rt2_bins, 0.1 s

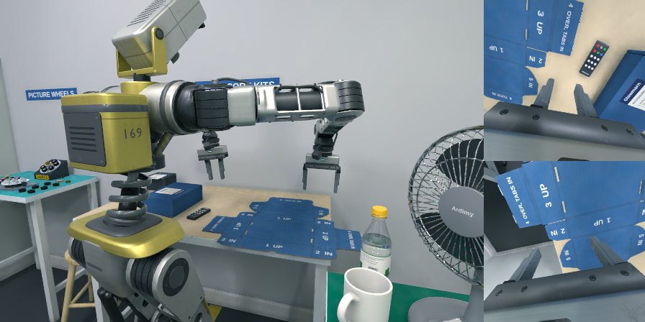R 495 -347 139, -1 3 -100, -23 97 3, 95. L 406 43 155, 3 -13 -99, -23 96 -14, 40. Base. Camera -439 -567 415, 85 49 -19, 50 -87 -1

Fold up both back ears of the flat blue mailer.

0 128 128 119 128 128 128 94 131 112 119 130 128 128 162 128 128 128
